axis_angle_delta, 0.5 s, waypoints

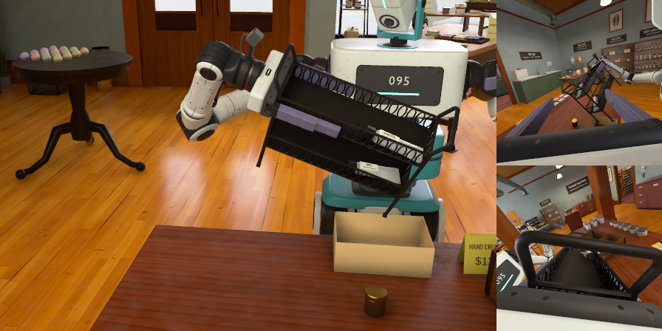R 470 -146 354, 7 94 -32, 83 -23 -50, 100. L 375 197 377, 47 -88 -7, -88 -48 1, 128. Camera 1506 -183 635, -92 -13 -36, -13 99 0

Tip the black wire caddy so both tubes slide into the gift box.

right position: -3.6 -0.3 -5.0; rotation: 0.55 0.77 -0.31 21.4; gripper: 9.0
left position: 0.0 0.0 0.0; rotation: 0.10 -0.51 0.85 0.1
